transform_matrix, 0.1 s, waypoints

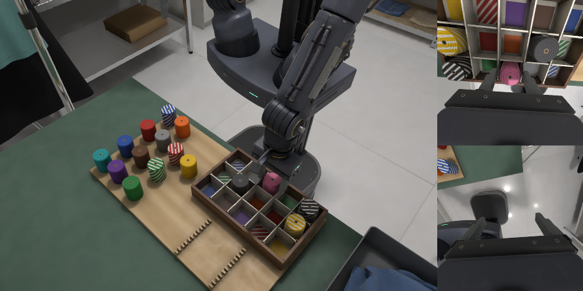R 281 -300 261, 0 0 -100, 0 -100 0, 110. L 386 330 72, 0 0 -100, 8 -100 0, 57. Base. Camera 806 611 780, -43 -49 -76, -75 66 -1
right matrix: 1.000 0.000 -0.002 0.281 0.000 -1.000 0.000 -0.300 -0.002 0.000 -1.000 0.261; gripper: 0.110
left matrix: 0.997 0.080 -0.002 0.386 0.080 -0.997 0.000 0.330 -0.002 0.000 -1.000 0.072; gripper: 0.057
base: 0.000 0.000 0.000

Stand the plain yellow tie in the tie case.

right matrix: 1.000 0.000 -0.001 0.281 0.000 -1.000 0.000 -0.300 -0.001 0.000 -1.000 0.261
left matrix: 0.997 0.082 -0.004 0.386 0.082 -0.997 -0.004 0.329 -0.004 0.004 -1.000 0.086
